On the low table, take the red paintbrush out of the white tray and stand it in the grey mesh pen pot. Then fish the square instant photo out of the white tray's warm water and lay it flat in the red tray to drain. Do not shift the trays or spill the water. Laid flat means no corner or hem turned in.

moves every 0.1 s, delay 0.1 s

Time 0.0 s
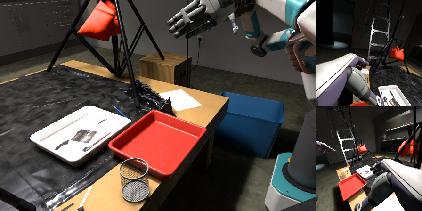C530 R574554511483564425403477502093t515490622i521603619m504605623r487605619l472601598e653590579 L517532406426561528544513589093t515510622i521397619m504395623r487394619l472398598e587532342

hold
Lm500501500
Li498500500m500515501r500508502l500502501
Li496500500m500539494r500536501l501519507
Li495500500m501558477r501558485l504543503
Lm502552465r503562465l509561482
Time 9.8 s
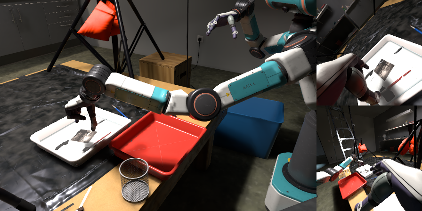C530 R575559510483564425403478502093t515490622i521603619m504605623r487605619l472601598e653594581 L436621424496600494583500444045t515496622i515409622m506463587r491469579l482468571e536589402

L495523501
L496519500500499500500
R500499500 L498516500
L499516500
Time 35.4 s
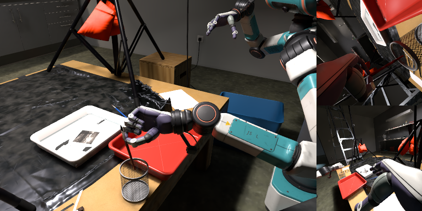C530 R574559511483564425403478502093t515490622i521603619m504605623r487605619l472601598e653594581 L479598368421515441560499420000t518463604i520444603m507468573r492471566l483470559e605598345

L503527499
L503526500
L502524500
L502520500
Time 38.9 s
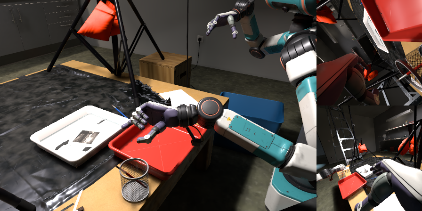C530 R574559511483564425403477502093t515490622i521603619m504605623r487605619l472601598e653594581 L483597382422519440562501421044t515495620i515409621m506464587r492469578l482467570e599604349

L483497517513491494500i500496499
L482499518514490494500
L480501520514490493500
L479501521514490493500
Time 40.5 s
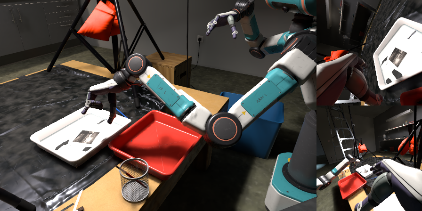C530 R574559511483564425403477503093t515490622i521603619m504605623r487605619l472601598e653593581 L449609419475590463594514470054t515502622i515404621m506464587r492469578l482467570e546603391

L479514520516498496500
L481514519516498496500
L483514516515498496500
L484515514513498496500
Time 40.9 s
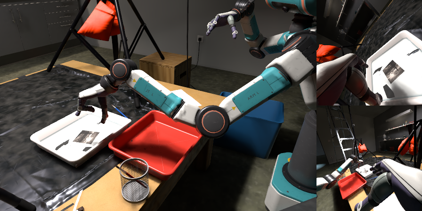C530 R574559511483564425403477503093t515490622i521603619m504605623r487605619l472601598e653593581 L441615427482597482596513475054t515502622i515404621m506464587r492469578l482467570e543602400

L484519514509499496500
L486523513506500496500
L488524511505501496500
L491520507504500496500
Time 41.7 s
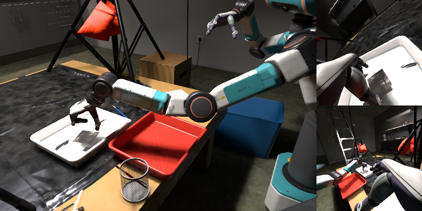C530 R574559511483564425403478502093t515490622i521603619m504605623r487605619l472601598e653594581 L432631437495600501598505479054t515502622i515404621m506464587r492469578l482467570e537597413

hold
hold
Lt500496500i506503501
hold
hold
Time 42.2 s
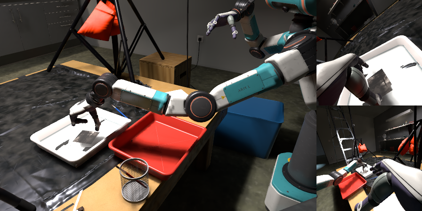C530 R574559511483564425403478502093t515490622i521603619m504605623r487605619l472601598e653594581 L432631437495600501598505479052t515501622i518405621m506464587r492469578l482467570e537597413

Li502502501
Li500502501
hold
Li500499500
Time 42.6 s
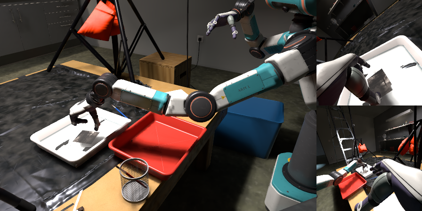C530 R574559511483564425403478502093t515490622i521603619m504605623r487605619l472601598e653594581 L432631437495600501598505479048t515498622i521408622m506464587r492469578l482467570e537597413

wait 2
L499509498499501497500
L498518497499501494500
L499521498499501495500
L500518498499501497500
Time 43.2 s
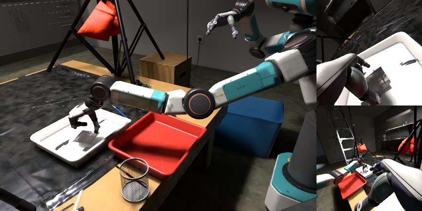C530 R574559511483564425403478502093t515490622i521603619m504605623r487605619l472601598e653594581 L431636436501600500597500478048t515498622i521407622m506464587r492469578l482467570e535593416

L500515498
L500511499
L500506500
hold
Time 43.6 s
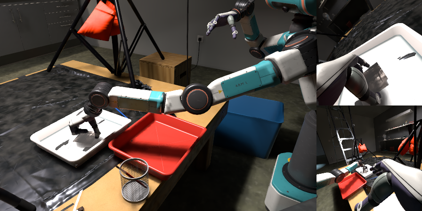C530 R575559511483564425403477502093t515490622i521603619m504605623r487605619l472601598e653593581 L431642436502600499597498477049t515499622i521407622m506464587r492469578l482467570e534592418

hold
Lt500491500i500507501
Lt498492501i500509501
Lt497492501i500507501
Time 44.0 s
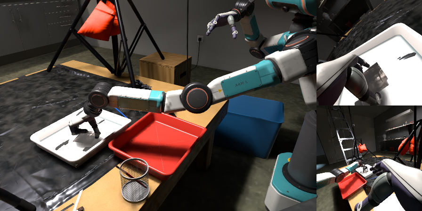C530 R575559511483564425403477502093t515490622i521603619m504605623r487605619l472601598e653594581 L431642436503600499597497477046t515498622i521410623m506464587r492469578l482467570e534591418

Lt496494501i500502501
Lt496497500i500497500
Lt497499500i501495499
Lt498501500
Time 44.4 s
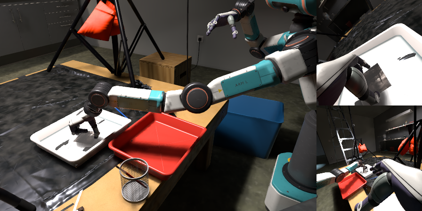C530 R575559511483564425403477502093t515490622i521603619m504605623r487605619l472601598e653594581 L431642436503600500597497477043t513496622i521411623m506464587r492469578l482467570e534591418

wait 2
Lt502501500i500501500
Lt504501501i500503501
Lt506502501i500504501
Lt508495500i499505501
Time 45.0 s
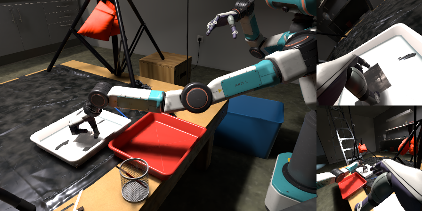C530 R575559511483564425403477502093t515490622i521603619m504605623r487605619l472601598e653594581 L431642436503600499597497477045t514496623i522410623m506464587r492469578l482467570e534591418

Lt507496500i499504500
Li499501500
Lt503496501i499499500
Lt501496501i499504500
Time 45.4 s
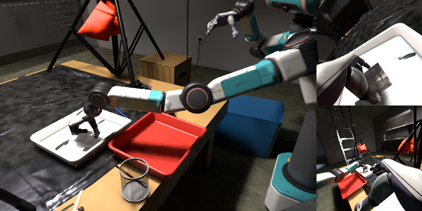C530 R575559511483564425403477502093t515490622i521603619m504605623r487605619l472601598e653594581 L431642436503600499597497477042t518495623i521412623m506464587r492469578l482467570e534591418

Lt498496500
Lt497496500
Lt496496500
Lt496496500
hold
Li500501500
Lt498498500
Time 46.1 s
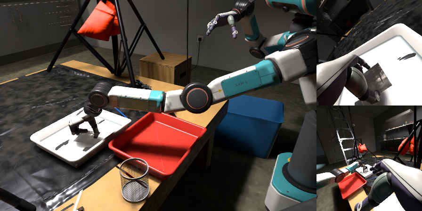C530 R575559511483564425403477502093t515490622i521603619m504605623r487605619l472601598e653594581 L431642436502600500597498477039t515494622i520415623m506464587r492469578l482467570e534591418

Lt500498500i500500501
hold
Lt500494500i502508500
Lt499493500i503501500
Li503498500
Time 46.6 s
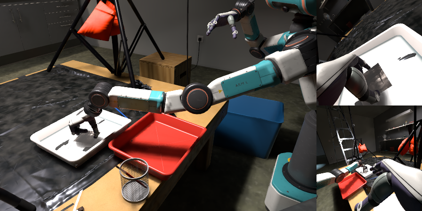C530 R575559511483564425403477502093t515490622i521603619m504605623r487605619l472601598e653594581 L431642436502600500597498477038t515494622i521417623m506464587r492469578l482467570e534592418

Lt500494500i502496500
Lt501496500
Li500499500
Lt502496500i501500500
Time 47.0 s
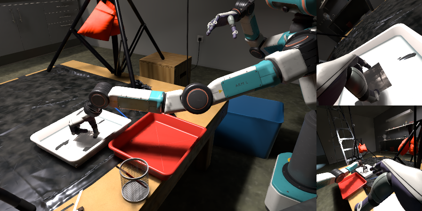C530 R575559511483564425403477502093t515490622i521603619m504605623r487605619l472601598e653594581 L431642436502600500597498477038t515492622i524415623m506464587r492469578l482467570e534592418

Li502500500
Lt503496500
Li502499500
hold
Li502500500
Li502500500
Lt504494500i496497499
Lt502494500i495494499
hold
Lt500495500i496503500
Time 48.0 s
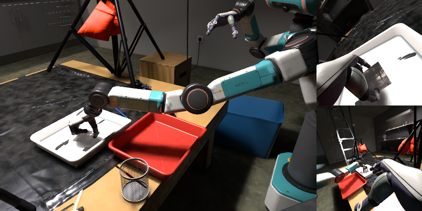C530 R575559511483564425403477502093t515490622i521603619m504605623r487605619l472601598e653594581 L431642436502600499597498477038t517490622i521409622m506464587r492469578l482467570e534591418

Li499505501
Lt499495500
Li502507501
Li503506501
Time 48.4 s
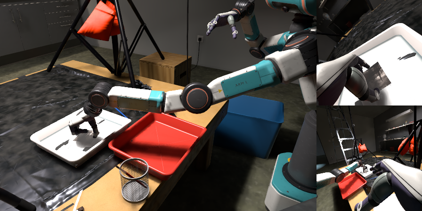C530 R575559511483564425403477502093t515490622i521603619m504605623r487605619l472601598e653594581 L431642436502600499597498477037t516490622i520411623m506464587r492469578l482467570e534591418

Lt500495500
Lt501495500i501502500
Lt502496500
Lt502497500i499500500
hold
Lt498486499i499506500
Lt496480499
Lt495480498
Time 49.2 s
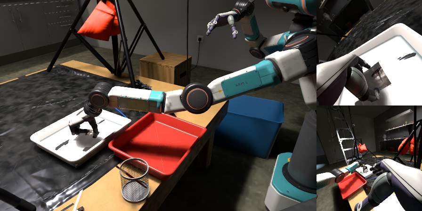C530 R575559511483564425403477502093t515490622i521603619m504605623r487605619l472601598e653594581 L431642436502600500597498477035t516489622i522414623m506464587r492469578l482467570e534591418

Lt497488499i500503500
Lt500491499i500504500
Lt504497500i499503500
Lt508497500i500501500
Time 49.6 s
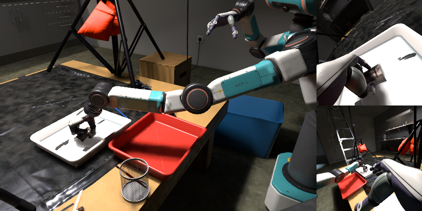C530 R575559511483564425403477502093t515490622i521603619m504605623r487605619l472601598e653594581 L431642436502600500597498477018t512474621i522417623m506464587r492469578l482467570e534592418

hold
hold
Lt499498500
Lt496499500
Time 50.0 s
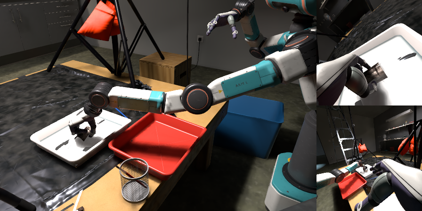C530 R575559511483564425403477502093t515490622i521603619m504605623r487605619l472601598e653594581 L431642436502600500597498477016t518472621i522418623m506464587r492469578l482467570e534592418

Lt494499500
Lt494499500
hold
Lt499500500i501500500
hold
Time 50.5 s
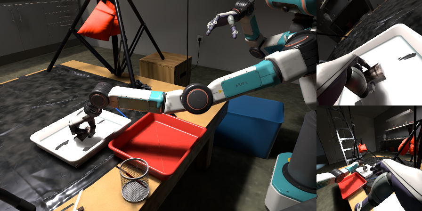C530 R575559511483564425403477502093t515490622i521603619m504605623r487605619l472601598e653594581 L431642436502600500597498477016t513471621i522417623m506464587r492469578l482467570e534592418

hold
L501501500
L502498500
Lt503500500
L500498499t502500500
hold
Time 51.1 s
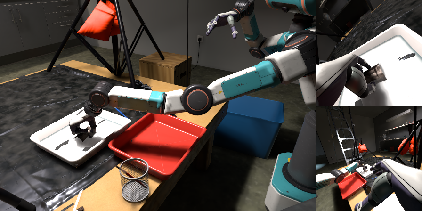C530 R574559511483564425403478502093t515490622i521603619m504605623r487605619l472601598e653594581 L432641436502600499597498477017t515472621i523416623m506464587r492469578l482467570e534592417

L500499500
Lt500501501i499501500
Lt500495501i499509500
Li499505501
Li500505501
Li500505500
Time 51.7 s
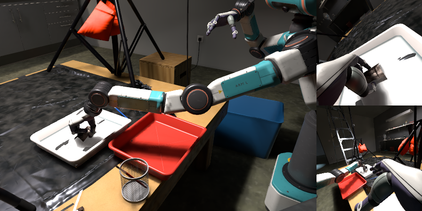C530 R574559511483564425403477502093t515490622i521603619m504605623r487605619l472601598e653593581 L431641436502600499597498477014t515471622i522420624m506464587r492469578l482467570e534592417

Li500509500
Li499509500
hold
Li499509499
